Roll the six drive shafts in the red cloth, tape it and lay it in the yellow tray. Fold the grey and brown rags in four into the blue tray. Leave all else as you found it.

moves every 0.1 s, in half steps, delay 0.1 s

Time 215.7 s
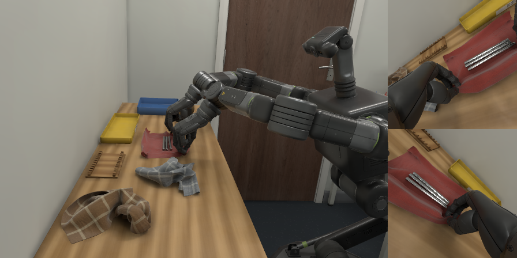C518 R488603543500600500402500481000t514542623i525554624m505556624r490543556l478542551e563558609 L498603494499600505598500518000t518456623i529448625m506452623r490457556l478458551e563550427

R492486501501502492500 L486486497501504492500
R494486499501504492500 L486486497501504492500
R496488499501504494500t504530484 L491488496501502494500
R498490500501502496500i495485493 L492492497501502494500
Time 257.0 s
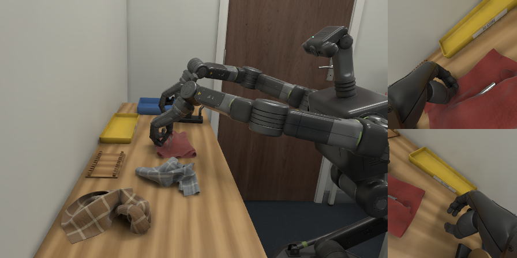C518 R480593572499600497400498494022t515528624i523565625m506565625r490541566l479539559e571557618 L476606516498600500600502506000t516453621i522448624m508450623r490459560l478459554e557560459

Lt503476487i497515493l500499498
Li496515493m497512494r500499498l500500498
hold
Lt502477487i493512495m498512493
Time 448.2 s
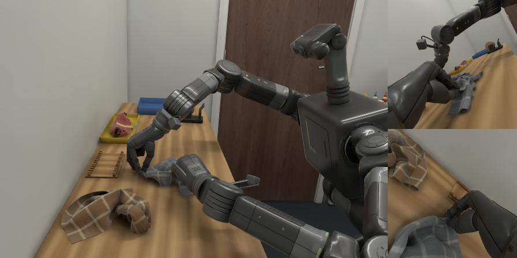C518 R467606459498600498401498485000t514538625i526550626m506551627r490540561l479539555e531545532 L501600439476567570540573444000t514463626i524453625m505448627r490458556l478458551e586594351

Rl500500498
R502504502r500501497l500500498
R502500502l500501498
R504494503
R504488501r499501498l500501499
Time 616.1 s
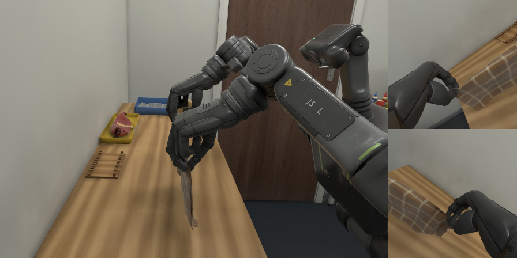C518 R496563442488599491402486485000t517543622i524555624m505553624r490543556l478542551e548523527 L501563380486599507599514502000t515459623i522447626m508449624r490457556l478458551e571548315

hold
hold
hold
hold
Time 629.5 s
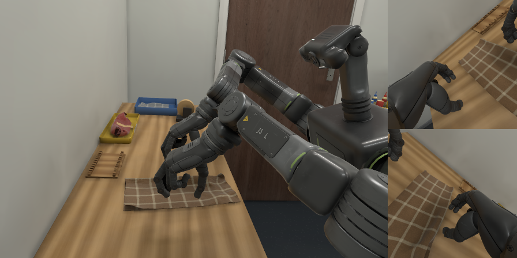C518 R497593451498600495401498487044t515518625i523577625m506576625r490540566l479539560e543535533 L499589401498600507600502495052t515487624i524420625m506420625r490460566l479461559e558551324

R501510484504492501500
R500516476504488501500
R498522477504490501500
R499526482502492500500
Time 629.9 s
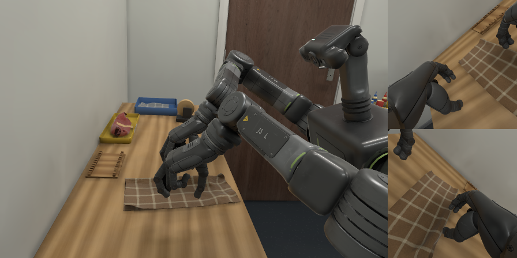C518 R497596447498600497402498480044t515518625i523577625m506576625r490540566l479539560e541535531 L499589401498600507600502495052t515487624i524420625m506420625r490460566l479461559e558551324

R500524488
R501520494
R503514496
Re499496494
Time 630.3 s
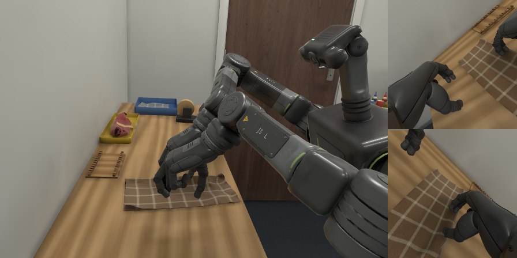C518 R496601445498600498402498478044t515518625i523577625m506576625r490540566l479539560e539538528 L499589401498600507600502495052t515487624i524420625m506420625r490460566l479461559e558551324

hold
hold
hold
R502500502
R502502502
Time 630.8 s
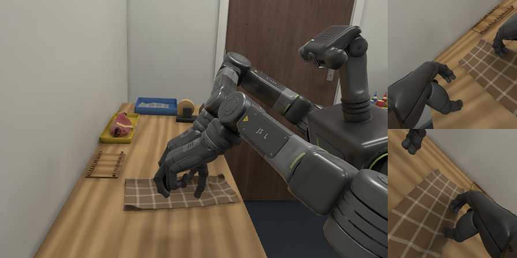C518 R497602445498600498402498478044t515518625i523577625m506576625r490540566l479539560e539537528 L499589401498600507600502495052t515487624i524420625m506420625r490460566l479461559e558552324

R502506500
R502508500
R502510500
R502510500
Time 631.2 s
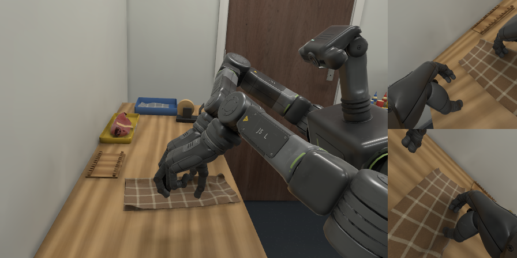C518 R497603445498600498402498478044t515518625i523577625m506576625r490540566l479539560e538538528 L499589401498600507600502495052t515487624i524420625m506420625r490460566l479461559e558552324

R502510500
R502510500
R502508502
R502506502
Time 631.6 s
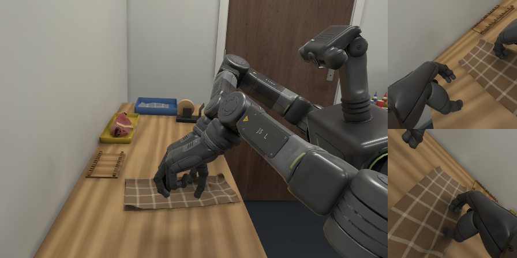C518 R496606445498600498402498478044t515517624i523577625m506576625r490540566l479539560e538539527 L499589401498600507600502495052t515487624i524420625m506420625r490460566l479461559e558552324

hold
hold
Rt500506500i500495500m500494500
Rt500512500i500490500m500489500
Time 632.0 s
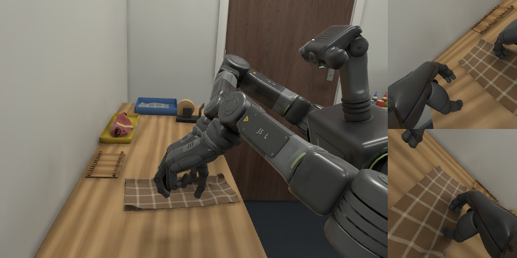C518 R496606445498600498402498478044t515517624i523577625m506576625r490540566l479539560e538539527 L499589401498600507600502495052t515487624i524420625m506420625r490460566l479461559e558552324

R502506502502500502500t500513500i500489500m500488500
Rt500512500i500489500m500489500
Rt500504500i500496500m500494500
Rt500504500i500496500m500496500
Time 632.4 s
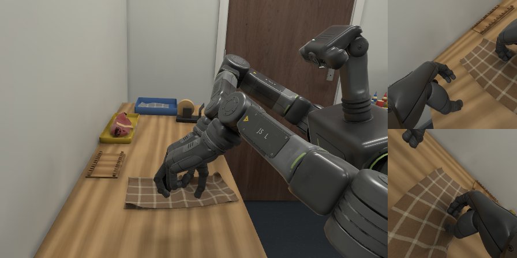C518 R497606445498600498403498478019t515529625i524564625m506563626r490540566l479539560e538539527 L499589401498600507600502495052t515487624i524420625m506420625r490460566l479461559e558552324

Rt500504500i500496500
Rt500501499i501500500
Rt501512497i499495499m500493498r500500498l500501498
R502506502500500500500t502521493i498491497m499488495r500500497l500500497
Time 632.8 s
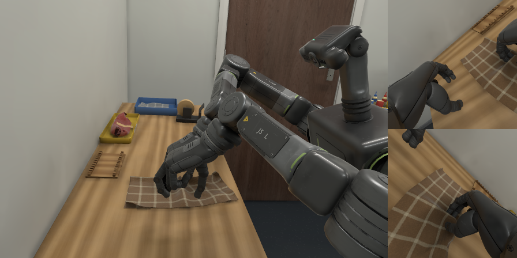C518 R496606445498600498403497478015t515531624i524562625m506560626r490540566l479539560e538539527 L499589401498600507600502495052t515487624i524420625m506420625r490460566l479461559e558552324

Rt503523492i498489497m499488495l501500497
Rt502515494r500500497l501500497
Rt501510497i500496499m500495498r500500497
Rt500506498i500497499m500496499l500500498
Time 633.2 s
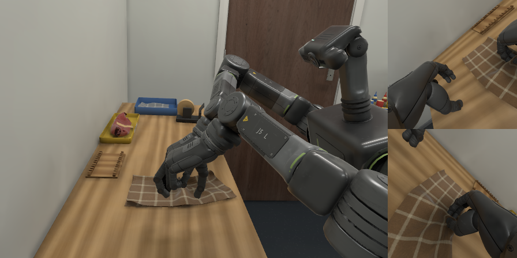C518 R496606445498600498403497478000t516540622i523556624m506554624r490540563l479539556e538539527 L499589401498600507600502495052t515487624i524420625m506420625r490460566l479461559e558552324

Rt500503500i500499500m500497500r500500497l500500498
Rt500501500m500498500l500500498
Rt499500500i501500500r500501497l500501498
Rt499499500m500499500r500501499l500501499
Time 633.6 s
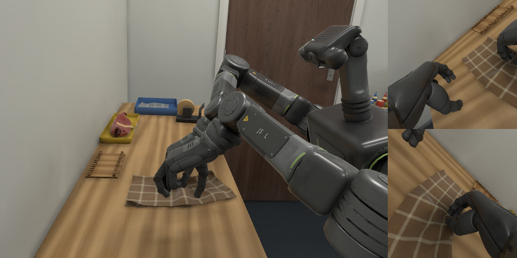C518 R496606445498600498403497478001t516539623i523556624m506554624r490540559l479540553e538539527 L499589401498600507600502495052t515487624i524420625m506420625r490460566l479461559e558552324

Rr500502500l500501501
Rt499498501i500501501r500501502l500500502
Rm500500501r500500503l500500503
Rt499498501r500499503
Rr500499503l501499502
Rt500504499i500497499m500497499
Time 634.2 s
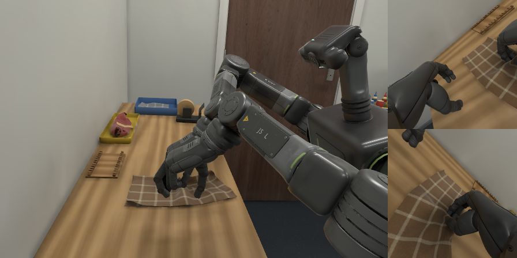C518 R496606445497600498403497478003t516538623i523557625m506554625r490541562l478540556e538539527 L499589401498600507600502495052t515487624i524420625m506420625r490460566l479461559e558552324

Rt501514495i499493497m499493496r499500500
Rt502523490i498489495m499488494r499500497l500501498
Rt503524489i498488495m499488493l500500498
Rl500500498
R502502500r500501497l500501498
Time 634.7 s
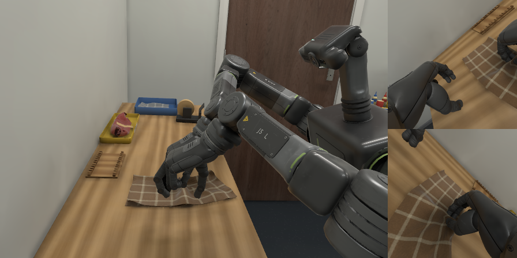C518 R496606445498600498403497478000t516539623i524555624m507553625r490540561l479540555e538539527 L499589401498600507600502495052t515487624i524420625m506420625r490460566l479461559e558552324

Rt502524489l501501498
Rm497487494r500501497l501501498
Rr500501498l500501498
Rr500501498
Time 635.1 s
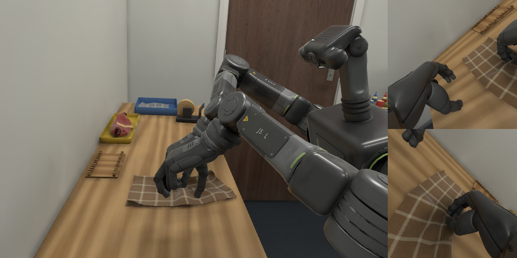C518 R496606445498600498403497478000t516539623i525555624m505553625r490541558l479541553e538539527 L499589401498600507600502495052t515487624i524420625m506420625r490460566l479461559e558552324

Rm501487493
Rt503525489r500501499l500500499
hold
Ri496488495
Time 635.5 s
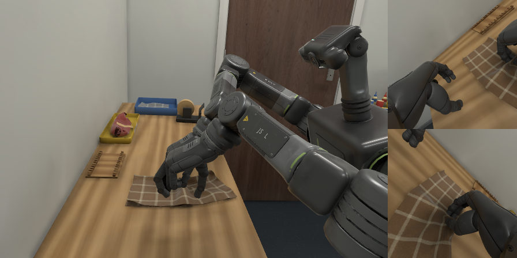C518 R496606445498600498403497478000t517539623i525555624m509553625r490542556l478542551e538539527 L499589401498600507600502495052t515487624i524420625m506420625r490460566l479461559e558552324

hold
R504500501
R504498501
R502494502i498487495
R502492502
R502490500
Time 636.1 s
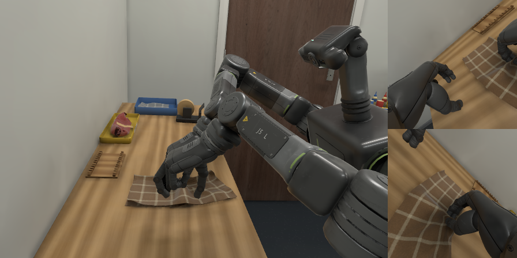C518 R496605445498600498403498478000t517539623i524555625m509553625r490543556l478541551e538539527 L499589401498600507600502495052t515487624i524420625m506420625r490460566l479461559e558552324

Rt501526488m496487493
hold
Rm498486493
hold
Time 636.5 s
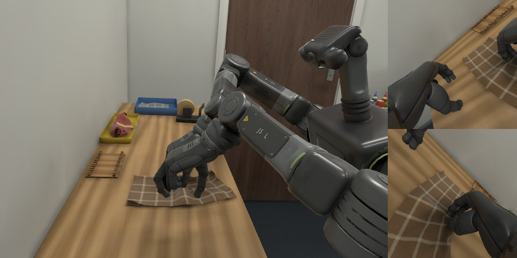C518 R497605445498600498403497478000t516539623i524554625m502552625r490543556l478541551e538538527 L499589401498600507600502495052t515487624i524420625m506420625r490460566l479461559e558552324

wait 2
R502498502496498499500 L504500503
R502498502490494498500 L503500507
R501498504484490497500 L504502511
R501498504480488496500 L504504511500498500500
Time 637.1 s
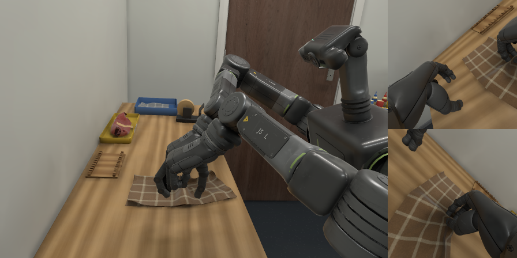C518 R497605445499600495403497476000t516539623i524555625m501551625r490543556l478541551e538539529 L500589401498600507600502495052t515487624i524420625m506420625r490460566l479461559e557552324

R501498504478488496500 L506504513
R501498504477486494500 L506504513e495494507
R499496504477486494500 L505506517500498500500
R499496504477488494500 L504508521500496502500
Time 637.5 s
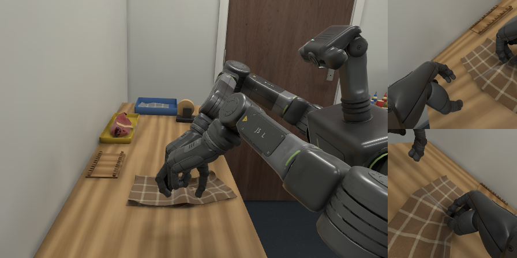C518 R497605445503598480405497468000t516539623i524555625m501551625r490543556l478541551e541545538 L500591404498600507600502496052t515487624i524420625m506420625r490460566l479461559e556551326

R499500504479488494500 L505514527500494500500
R499500504479488492500 L506518534498494500500
R499498504481490492500 L507518538498492500500
R500498502483490493500 L507520540498492500500
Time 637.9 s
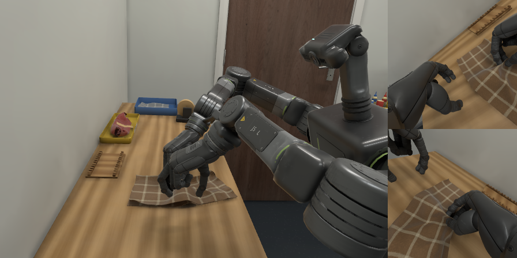C518 R496604445511593466408496460000t516539623i524555625m501551625r490543556l478541551e544551544 L501594409498600507600502499052t515487624i524420625m506420625r490460566l479461559e552550330

R502498500485492495500 L505520538498494502500
R500498502491494496500 L504522533498496502500
R502498500494496497500 L505518527498496500500
L503514519498498500500e488494522
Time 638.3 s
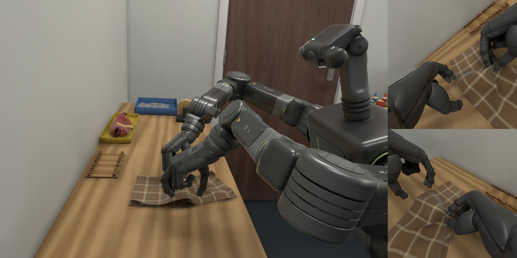C518 R496604445517589457411495455000t516539623i524555625m501551625r490543556l478541551e545555547 L501598417497600505600503504052t515487624i524420625m506420625r490460566l479461559e546551338

R502498498498498500500 L502506509e494496513
hold
hold
hold
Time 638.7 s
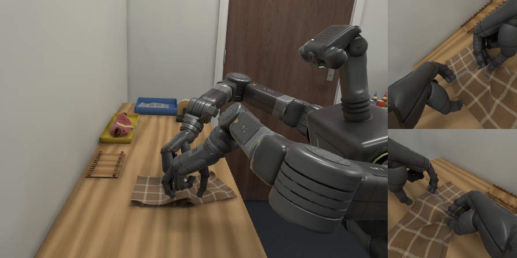C518 R496604445518588456411496454000t516539623i524555625m501551625r490543556l478541551e546556548 L502600420497600504600503505052t515487624i524420625m506420625r490460566l479461559e544550341

hold
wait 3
L503498496
hold
hold
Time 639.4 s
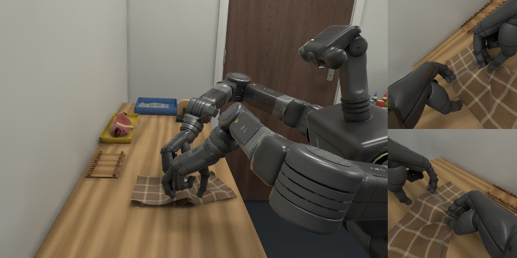C518 R496604445518588456411495454000t516539623i524555625m501551625r490543556l478541551e546556548 L502600419497600504600503505052t515487624i524420625m506420625r490460566l479461559e545550341

hold
L502500502
R502498498500498500500 L501502506
R502496500498496500500 L500506510
R500496500496496499500 L500508512500502500500
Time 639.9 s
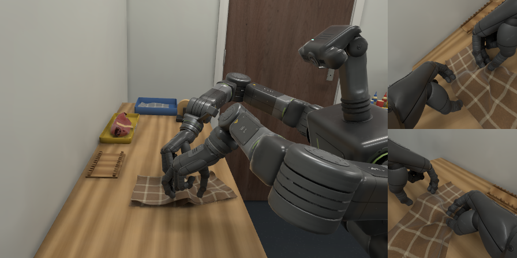C518 R496604445519588456412496453000t516539623i524555625m501551625r490543556l478541551e545556548 L502601420497600504600503505052t515487624i524420625m506420625r490460566l479461559e544550341

L500506510
R502498498498498498500 L501504508500502500500
hold
R502498498500498500500
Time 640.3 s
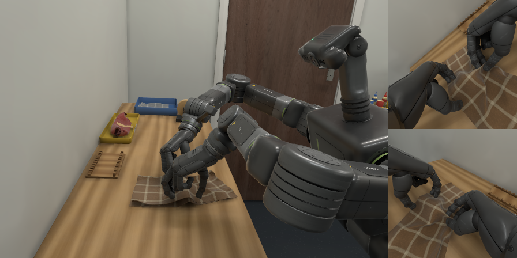C518 R496604445521587455413496451000t516539623i524555625m501551625r490543556l478541551e546557548 L501603423498600504600502504052t515487624i524420625m506420625r490460566l479461559e543551343

hold
hold
L502500500
L502504500
L502510498
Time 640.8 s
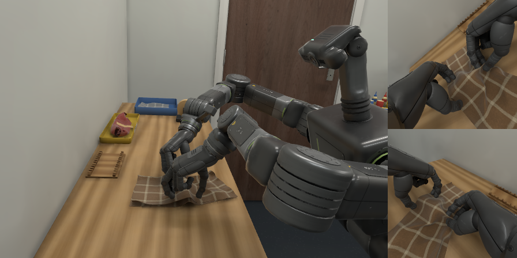C518 R496604445521587455413496451000t516539623i524555625m501551625r490543556l478541551e545557548 L501603423497600504600502504052t515487624i524420625m506420625r490460566l479461559e543551343

L502510498
L502510498
L502510500
L502510500
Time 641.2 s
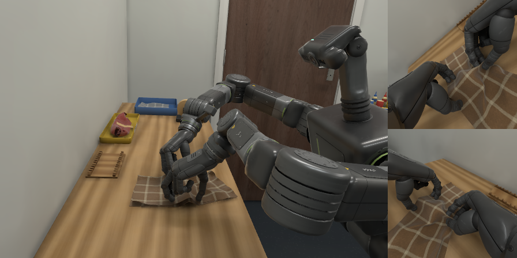C518 R496604445521587455413496451000t516539623i524555625m501551625r490543556l478541551e545557548 L501605423497600504600502504052t515487624i524420625m506420625r490460566l479461559e542553343

L502508498
L500510498
hold
hold
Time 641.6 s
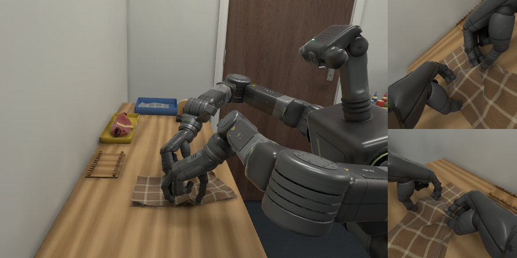C518 R496604445521587455413495451000t516539623i524555625m501551625r490543556l478541551e545557548 L501606423498600504600502503052t514487624i524420625m506420625r490460566l479461559e542553343

hold
Lt501494500i500506500m500505500
Lt501488500i500511500m500511500
Li500512500m500512500
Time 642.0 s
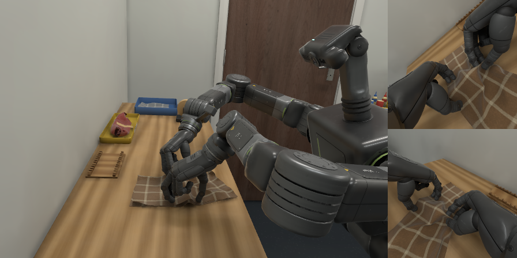C518 R496604445521587455413496451000t516539623i524555625m501551625r490543556l478541551e545558548 L501606423498600504600502503049t514487624i524423625m506422625r490460566l479461559e542554343

Lt501488500i500512500m500512500
Lt500489500i500511500m500511500
Lt500490500i500505500m500505500
Lt500501500i500502500
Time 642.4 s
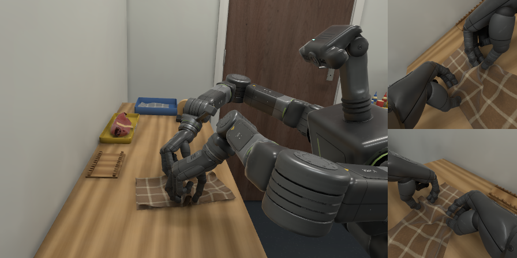C518 R496604445521587455413496451000t516539623i524555625m501551625r490543556l478541551e545558548 L501606423498600504600502503024t515476624i524437626m506437625r490460566l479461559e542554343

Lt501490497i499506498m500505498r500500499l500500499
Lt502480494i498512497m499511496r500500497l500500497
Lt503472491i498515495m499514494
Lr500500497
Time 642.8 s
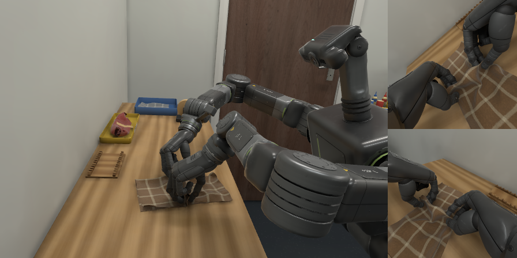C518 R496604445521587455413496451000t516539623i524555625m501551625r490543556l478541551e545558548 L501606423498600504600502504004t516464621i523445624m506445623r490460564l479461558e542554343

Lt502483494i499509497m500508497r500500497l501499498
Ll501499498
Lt502485494r500500497l501499498
Lt501488496i498508498m499507498r500499497l500500498
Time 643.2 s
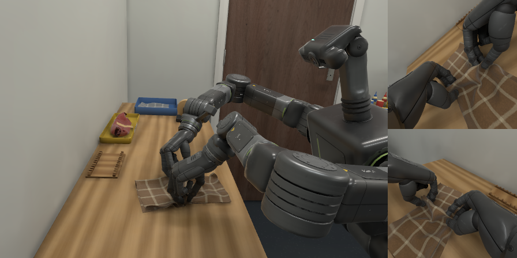C518 R496604445521587455413495451000t516539623i524555625m501551625r490543556l478541551e545557548 L501606423497600504600503503001t516462622i523446624m506446623r490460561l479460555e542554343

Lt500493498i499506498m499505499l500500498
Lt500496500i499504500m500504500r500499497l500500498
Lt500498500m500503500l500499498
Lt500499500i500503499m500501500r500499499
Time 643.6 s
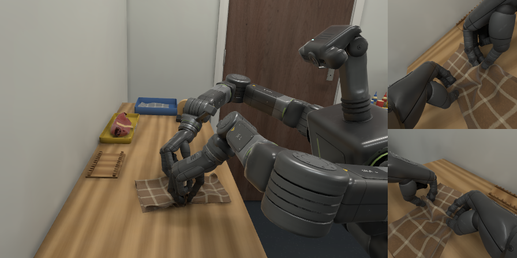C518 R496604445521587455413495451000t516539623i524555625m501551625r490543556l478541551e545557548 L501606423497600504600503503002t516464623i523447625m506447624r490459558l479460553e542554343

Lt499499500i500502499m500501500l500499500
Lt499500501i500502500r500499502l501500502
Lt499501501i500501500r500500503l501501503
Lt499502501m500500501r500501504l501501503
Lt500495499i499505498m500504499r500501503l500501503
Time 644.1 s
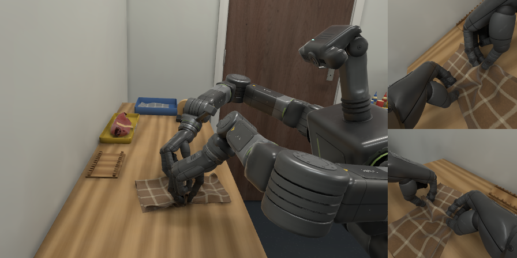C518 R496604445521587455413495451000t516539623i524555625m501551625r490543556l478541551e545557548 L501606423497600504600503504002t516464623i524447626m506447624r490458559l479459553e542554343

L504506499t501486496i498509497m499508497r500500501l500500501
Lt502477490i497514494m499512494r500499498l500500499
Lt502475489i497514494m499513493l500499498
Li496514494r500500497l500499498
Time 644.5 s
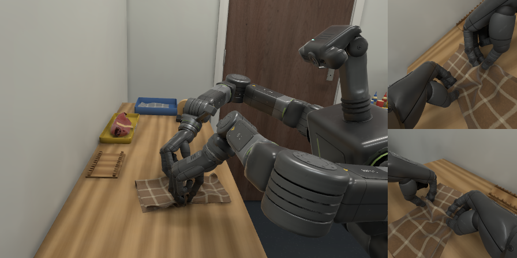C518 R496604445521587455413496451000t516539623i524555625m501551625r490543556l478541551e545558548 L501606423497600504600503504001t516464623i524448625m506448625r490458560l479460555e542554343

Lr499499497l500499498
R502498500 Lt502475489i495515494m497513493l500499498
Lt502474489l500499498
Lm498514493r500499499
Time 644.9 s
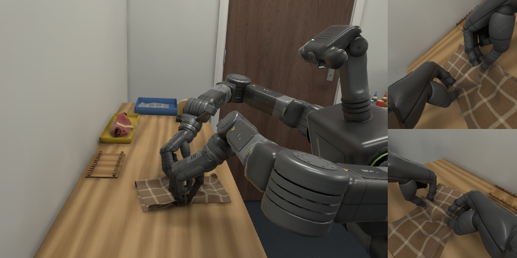C518 R496604445521587455413495451000t516539623i524555625m501551625r490543556l478541551e545557548 L501606423497600504600503503001t515463623i521447626m505448625r490458557l478458552e542554343

Li500516493
hold
Lr500500499
Li494514494
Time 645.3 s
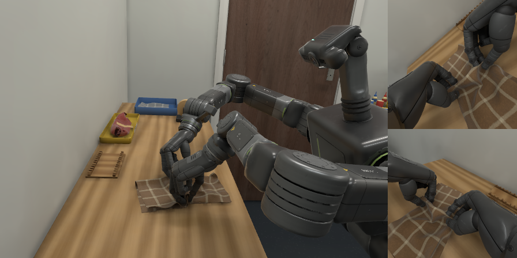C518 R496604445521587455413495451000t516539623i524555625m501551625r490543556l478541551e546557548 L501606423497600504600503503000t516464624i527449625m502450624r490457556l478458551e542554343

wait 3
Li498515493
L503504496
L503500496
L503496496
